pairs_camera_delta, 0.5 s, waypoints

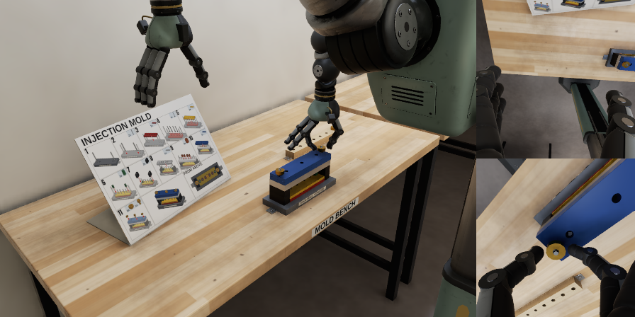R 254 -42 1233, 4 90 44, -99 8 -9, 30, tips 0 -24 144, 23 102 129, 0 23 146, -23 102 130. L -129 -145 838, 4 89 45, 72 -33 60, 126, tips 0 76 145, 23 -74 147, 0 -74 147, -23 -74 147. Base. Camera 655, -4 -89 -45

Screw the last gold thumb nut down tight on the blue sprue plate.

R: position x=+3 y=+1 z=+1 rotation rx=-2.4 ry=-56.5 rz=-28.5 grip=+1 thumb thumb_x=+0 thumb_y=+0 thumb_z=+0 index index_x=+0 index_y=+0 index_z=+0 middle middle_x=+0 middle_y=+0 middle_z=+0 ring ring_x=+0 ring_y=+0 ring_z=+0 | L: position x=+0 y=+2 z=+0 | base forward=+0 left=+0 turn_left=+0.0
